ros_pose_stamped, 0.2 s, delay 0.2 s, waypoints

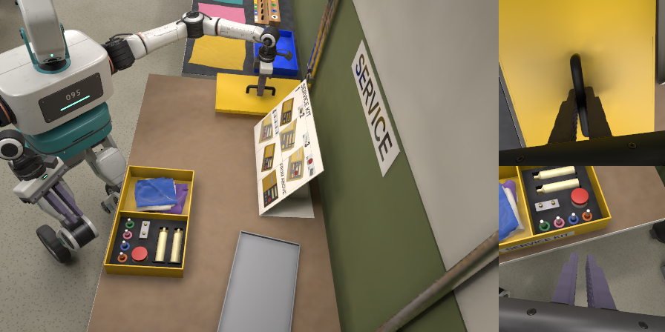R 423 -211 140, 47 15 -87, 30 -95 0, 14. L 376 673 68, 0 0 -100, 67 -74 0, 13. Base. Camera 1079 -418 1131, -34 54 -77, 75 65 13
right_pose: {position: {x: 0.4228, y: -0.2111, z: 0.1395}, orientation: {x: -0.955, y: -0.145, z: -0.254, w: 0.040}}
right_gripper: {position: 0.0137}
left_pose: {position: {x: 0.3758, y: 0.6728, z: 0.0676}, orientation: {x: -0.932, y: -0.362, z: -0.001, w: 0.000}}
left_gripper: {position: 0.0133}
base: {forward: 0.0000, left: 0.0000, turn_left: 0.000}

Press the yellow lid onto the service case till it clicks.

right_pose: {position: {x: 0.4230, y: -0.2103, z: 0.1392}, orientation: {x: -0.955, y: -0.145, z: -0.254, w: 0.040}}
left_pose: {position: {x: 0.3323, y: 0.6406, z: 0.0816}, orientation: {x: -0.933, y: -0.359, z: 0.002, w: -0.002}}
left_gripper: {position: 0.0005}
